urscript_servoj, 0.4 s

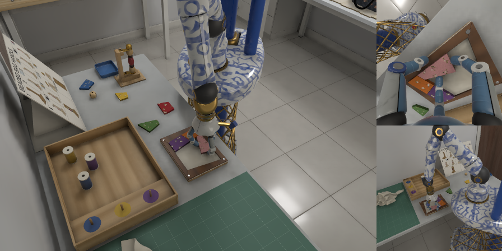R joints 7 38 19 131 -28 19 60, 367 69 30, -9 4 -100, 91 -41 -9, 52, tips 0 -33 147, 30 17 147, -30 17 147. Torso joints 579. Base. Camera 1060 195 808, -69 -19 -70, -27 96 0
servoj([0.1145, 0.6657, 0.3264, 2.2909, -0.4851, 0.3265, 1.0488])
rq_move(162)
set_thumb([0.000, -0.033, 0.147])
set_index([0.030, 0.017, 0.147])
set_middle([-0.030, 0.017, 0.147])
set_torso([0.579])
set_base([0.000, 0.000, 0.0000])

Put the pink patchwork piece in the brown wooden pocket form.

servoj([0.0284, 0.5941, 0.2623, 2.3447, -0.5103, 0.2739, 1.1139])
rq_move(163)
set_index([0.029, 0.017, 0.147])
set_middle([-0.029, 0.017, 0.146])
